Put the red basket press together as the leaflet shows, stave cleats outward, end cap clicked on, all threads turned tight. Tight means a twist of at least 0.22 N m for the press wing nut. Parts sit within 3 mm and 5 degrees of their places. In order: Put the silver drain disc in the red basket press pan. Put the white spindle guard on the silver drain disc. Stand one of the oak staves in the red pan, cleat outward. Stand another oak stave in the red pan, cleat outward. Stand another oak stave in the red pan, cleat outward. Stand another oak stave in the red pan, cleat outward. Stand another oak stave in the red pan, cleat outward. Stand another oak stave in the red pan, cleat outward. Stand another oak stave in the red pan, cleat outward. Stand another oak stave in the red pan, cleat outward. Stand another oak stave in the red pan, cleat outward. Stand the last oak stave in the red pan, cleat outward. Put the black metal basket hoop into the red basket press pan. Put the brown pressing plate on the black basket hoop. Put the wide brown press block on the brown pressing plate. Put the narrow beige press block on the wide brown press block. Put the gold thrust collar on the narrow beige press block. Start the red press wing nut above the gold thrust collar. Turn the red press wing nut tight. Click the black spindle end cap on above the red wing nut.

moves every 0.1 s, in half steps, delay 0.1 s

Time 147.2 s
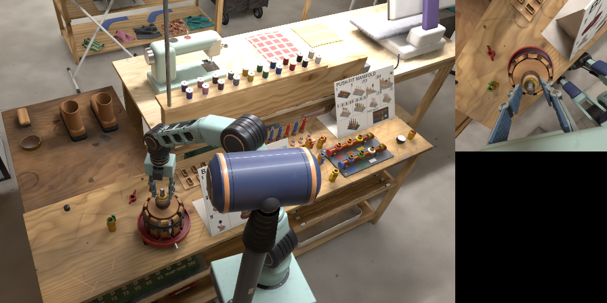C546 R467780463500600499600500492048e528665421

R500430500
R498440500
R500454500
R500476500
hold
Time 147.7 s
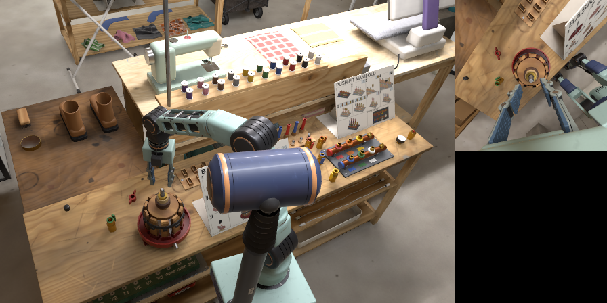C546 R467763463499600499600501492048e533662416

hold
hold
hold
B499502500
B499505500
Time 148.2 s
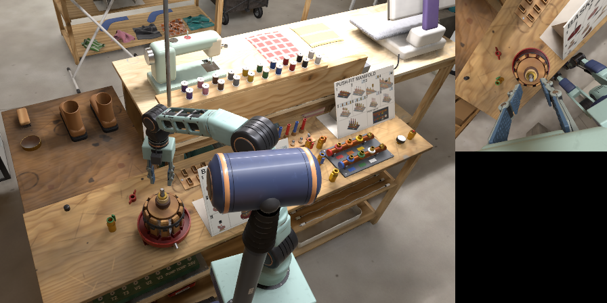C546 R467762463500600499600500492048e533662416

B499508500
B498510500
B497513500
B497516500
B497519500
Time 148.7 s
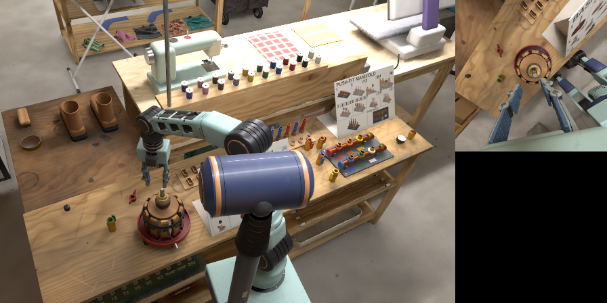C546 R462762460500600499600500492048e529662413

B496522500
B496524500
B495526500
B495529500
R500500500 B494531500
